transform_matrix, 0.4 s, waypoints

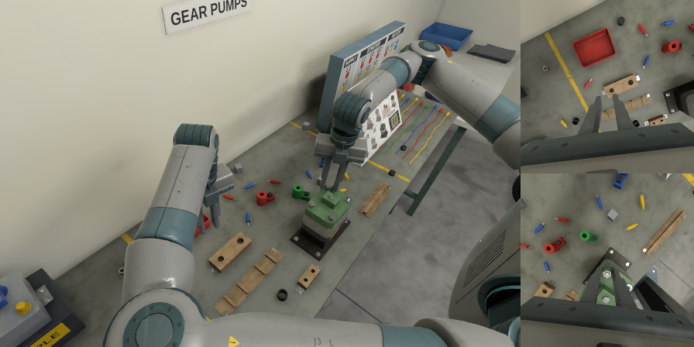R 496 -88 155, 0 0 -100, -87 -49 0, 27. L 640 258 171, 0 -1 -100, -26 -97 1, 27. Base. Camera 271 525 777, 45 -56 -69, -76 -65 4
right matrix: 0.494 -0.870 -0.001 0.496 -0.870 -0.494 -0.002 -0.088 0.001 0.001 -1.000 0.155; gripper: 0.027
left matrix: 0.965 -0.261 0.000 0.640 -0.261 -0.965 -0.007 0.258 0.002 0.007 -1.000 0.171; gripper: 0.027
base: 0.000 0.000 0.000

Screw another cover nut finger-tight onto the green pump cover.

right matrix: 0.999 -0.039 0.000 0.496 -0.039 -0.999 -0.002 -0.088 0.000 0.002 -1.000 0.154
left matrix: 0.965 -0.261 -0.001 0.640 -0.261 -0.965 -0.006 0.258 0.001 0.006 -1.000 0.171
base: 0.000 -0.001 0.000
